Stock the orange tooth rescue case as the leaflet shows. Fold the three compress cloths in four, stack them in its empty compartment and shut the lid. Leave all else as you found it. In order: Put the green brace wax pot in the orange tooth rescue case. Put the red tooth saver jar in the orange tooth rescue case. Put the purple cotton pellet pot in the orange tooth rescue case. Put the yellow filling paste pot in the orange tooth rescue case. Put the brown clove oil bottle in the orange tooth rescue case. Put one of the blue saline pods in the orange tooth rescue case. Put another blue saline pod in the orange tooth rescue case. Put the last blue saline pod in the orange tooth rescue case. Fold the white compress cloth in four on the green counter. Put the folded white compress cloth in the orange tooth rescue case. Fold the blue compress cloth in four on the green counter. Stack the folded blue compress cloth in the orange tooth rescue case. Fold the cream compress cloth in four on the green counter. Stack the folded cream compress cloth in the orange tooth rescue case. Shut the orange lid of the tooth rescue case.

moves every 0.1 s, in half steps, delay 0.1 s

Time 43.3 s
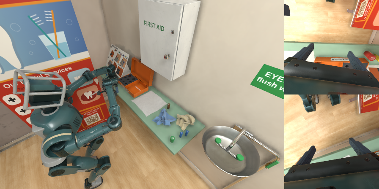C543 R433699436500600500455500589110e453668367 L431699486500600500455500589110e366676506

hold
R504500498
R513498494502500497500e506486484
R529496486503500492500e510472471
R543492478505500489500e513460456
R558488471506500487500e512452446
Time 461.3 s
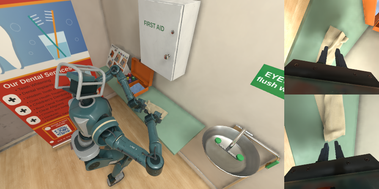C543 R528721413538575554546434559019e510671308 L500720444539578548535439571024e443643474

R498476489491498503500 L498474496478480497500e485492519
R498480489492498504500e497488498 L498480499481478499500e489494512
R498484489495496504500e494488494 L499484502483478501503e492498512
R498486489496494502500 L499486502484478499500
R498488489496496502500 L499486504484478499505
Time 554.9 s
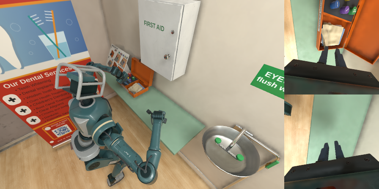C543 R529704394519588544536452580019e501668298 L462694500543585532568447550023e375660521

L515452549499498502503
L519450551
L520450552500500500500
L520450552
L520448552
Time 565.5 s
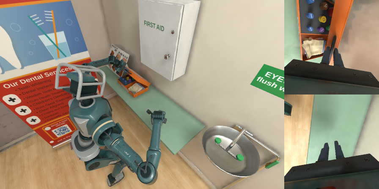C543 R529704394519588544536452580019e501669298 L457682528549579536563439547013e359663519

L479526484
L479526484
L481528485501502498500
L482528488
L483528489
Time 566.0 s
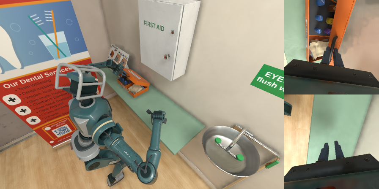C543 R529704394519588544536452580019e501669298 L452688525550578537563438547013e354666517

L485526490
L487524491
L492516494
L495510497
hold
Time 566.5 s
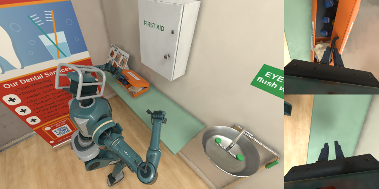C543 R529704394519588544536452580019e501669298 L448695522550578537563438546013e349668516

hold
L500500500
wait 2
L500502500
L498504499501498498500
L498506496
L498508496
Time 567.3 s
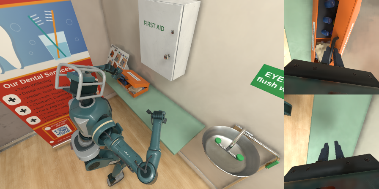C543 R529704394519588544536452580019e501669298 L448695522550578537563437546013e348669516

L496510495
L495510497
L497510498501500498500
L497510498
L497512498
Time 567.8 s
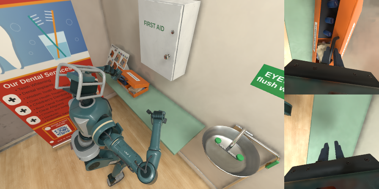C543 R529704394519588544536452580019e501669298 L447698521551577538562436546013e346669515

L495512497
L495510497
L497510498
L497510498
L497512498
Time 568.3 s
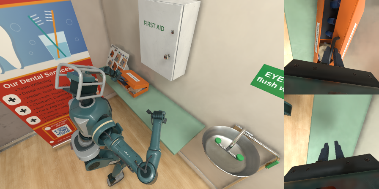C543 R529704394519588544536452580019e501669298 L446701520551577538562436546013e345670515

L497512498
L497510498
L497510498
L497510498
L497510498
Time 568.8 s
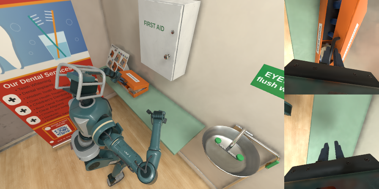C543 R529704394519588544536452580019e501669298 L445704519551577538562436546013e344671514

L498510499
L498512499
L497512498
L497512498
L498510499
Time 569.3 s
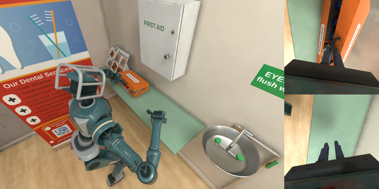C543 R529704394519588544536452580019e501669298 L444707519551577538562436546013e343671513

L498510499501500498500
L498512499
L498512499
L498510499
L498512499
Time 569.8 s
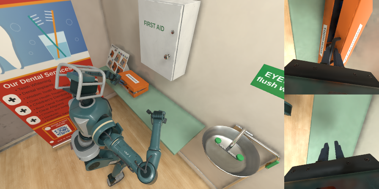C543 R529704394519588544536452580019e501669298 L443710519552577538561436546013e342672513

L498512499
L498512499
L498512499
L498512499
L498510499
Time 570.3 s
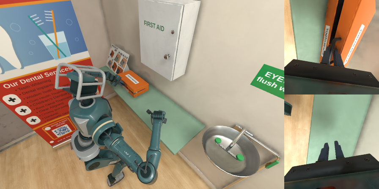C543 R529704394519588544536452580019e501669298 L443713518552577538561436546013e341673513

L498510499
L498512499
L500512500
L500512500
L500508500
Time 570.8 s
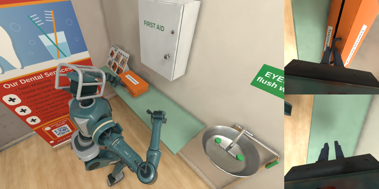C543 R529704394519588544536452580019e501669298 L442716518552577538561436546013e341673512

L500506500
L500504500
hold
hold
hold
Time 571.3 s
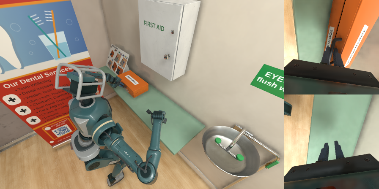C543 R529704394519588544536452580019e501669298 L442717518552577538561436546013e341673512

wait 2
L500502500
L500502500503500499500
L500504500
L500504500
L500502500500502500500
L500502500
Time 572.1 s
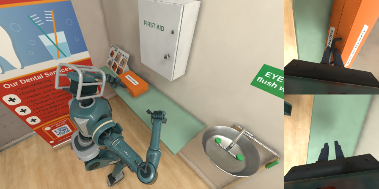C543 R529704394519588544536452580019e501669298 L442718518552576539562435545013e341673512

hold
hold
R500500500500498500503 L500500500500500500503
L497498498
R500500500500500500508 L493494496500500500509
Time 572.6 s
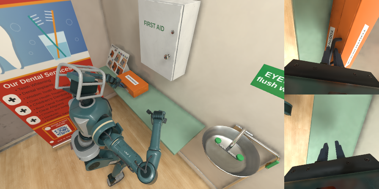C543 R529704394519588544535452581022e501669298 L442718518552576539562435545016e340673512

L488488492
R500500500500500500512 L483480489497500501510
L481474485
R500500500500500500514 L481470485498500503512
L484464487496500507500
